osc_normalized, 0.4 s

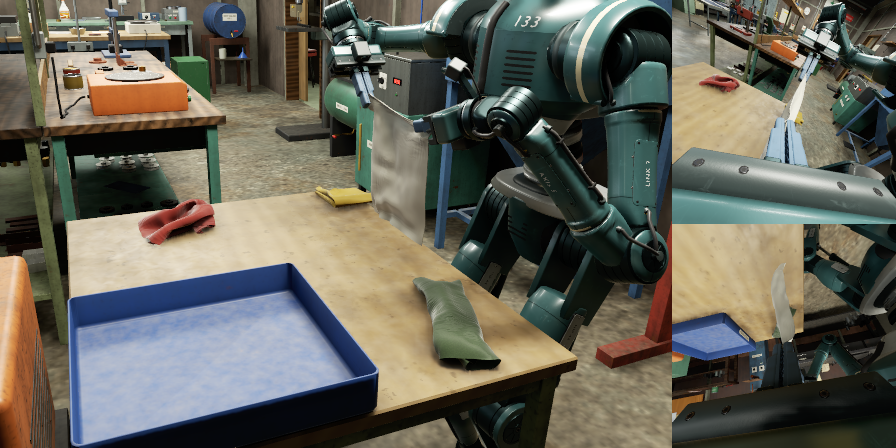R 318 -159 292, -1 67 -74, -100 -1 1, 2. L 320 62 289, 14 -95 -27, -97 -19 17, 2. Base. Camera 873 958 518, -37 -85 -37, -92 40 2

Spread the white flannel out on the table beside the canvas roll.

[0.000, 0.000, 0.000, 0.000, 0.000, 0.000, 0.93, 0.000, 0.000, 0.000, 0.000, 0.000, 0.000, 0.93, 0.000, 0.000, 0.000]
